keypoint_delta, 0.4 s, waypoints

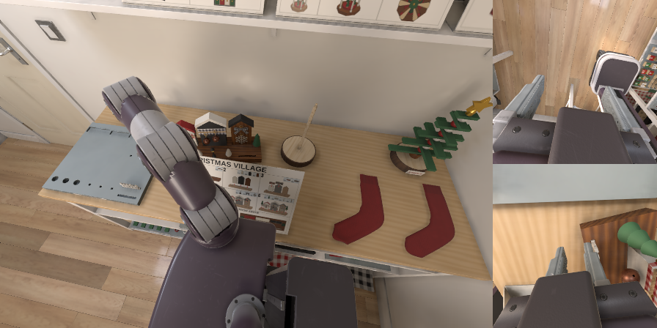R -364 746 480, -1 100 2, 2 -2 100, 30. L -432 628 -452, 0 100 0, 17 0 98, 94. Base. Head -80 59. Camera 836, 0 86 52, 100 0 0

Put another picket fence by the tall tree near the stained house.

R375510407491498493506500500 L500500499 B500500500
